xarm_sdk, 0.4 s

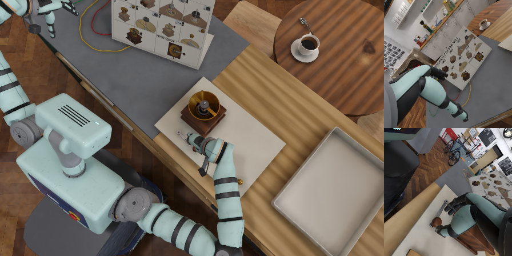R 411 -258 71, 0 0 -100, 23 97 0, 37, tips 13 15 104, 17 64 106, 3 64 105. L 445 246 371, 0 0 -100, -100 0 0, 81, tips 13 10 103, 18 -89 104, 3 -90 105. Base. Camera 199 -383 1073, 25 17 -95, 56 -83 0
right.set_servo_cartesian([411.2, -258.0, 70.6, 179.9, -0.2, 166.8])
right.set_gripper_position(391)
right.move_thumb(12.6, 14.6, 104.1)
right.move_index(17.4, 64.2, 105.6)
right.move_middle(3.4, 64.4, 105.1)
left.set_servo_cartesian([445.1, 246.2, 371.3, 179.9, -0.1, -90.0])
left.set_gripper_position(850)
left.move_thumb(12.7, 10.3, 103.3)
left.move_index(17.8, -89.0, 104.3)
left.move_middle(3.4, -89.5, 105.3)
base.move(0.0, 0.0, 0.0)

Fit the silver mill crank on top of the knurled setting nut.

right.set_servo_cartesian([410.6, -258.1, 42.0, 179.9, -0.1, 166.8])
right.set_gripper_position(375)
right.move_thumb(12.6, 15.0, 104.1)
right.move_index(17.4, 64.0, 105.6)
right.move_middle(3.4, 62.4, 105.1)
left.set_servo_cartesian([445.0, 246.1, 371.4, 179.9, 0.0, -90.0])
base.move(0.0, -0.1, 0.0)
